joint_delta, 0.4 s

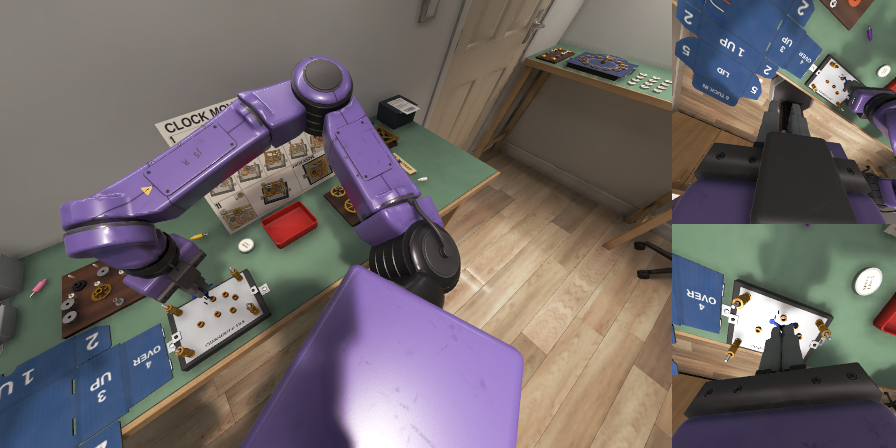R joints 118 32 73 114 83 95 41, 404 -58 96, 0 0 -100, 13 -99 0, 6. L joints 157 36 58 99 2 -121 92, 406 156 316, 0 1 -100, 0 -100 -1, 18. Torso joints 673. Base. Head -59 54. Camera 88 -63 529, 30 -50 -81, -86 -52 0

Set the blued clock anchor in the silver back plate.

R488500493505491485511494 B500500500 E500500
